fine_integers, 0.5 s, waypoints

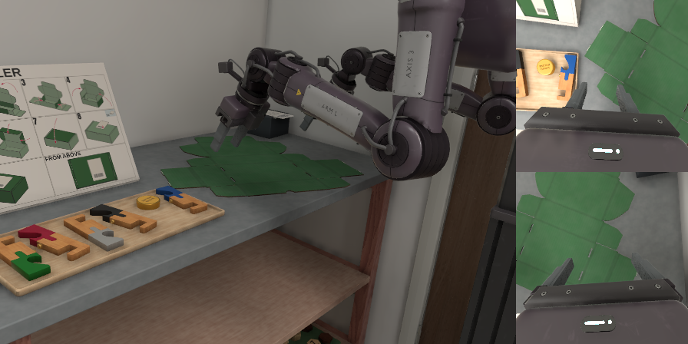R 484 -184 128, 47 0 -88, 0 -100 0, 110. L 484 187 130, 47 0 -88, 0 -100 0, 55. Base. Camera -228 954 422, 59 -74 -32, -76 -64 8
48436,-18360,12802,-30457,6,-7572,11000,48374,18663,12958,-30471,19,-7626,5477,0,0,0

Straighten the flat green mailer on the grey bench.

48467,-18080,12849,-30479,2,-7573,11000,48366,18950,12895,-30491,14,-7625,5477,397,-2691,-174
